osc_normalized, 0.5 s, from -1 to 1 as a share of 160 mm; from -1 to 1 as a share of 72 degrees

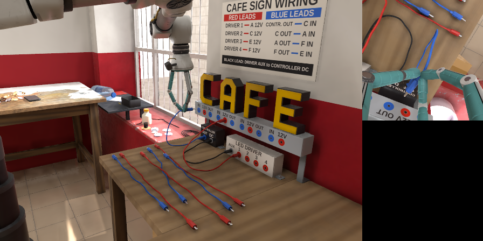R 634 20 159, 5 0 -100, 13 99 0, 0, tips 0 -11 199, 2 1 199, -5 3 197. Base. Camera 54 -809 433, 54 78 -30, 82 -57 0

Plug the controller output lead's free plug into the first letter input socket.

[0.187, 0.201, -0.109, -0.004, 0.002, 0.055, 0.94, 0.000, 0.000, 0.000, 0.000, 0.000, 0.000, 0.000, 0.000, 0.000, 0.000, 0.000, 0.000]
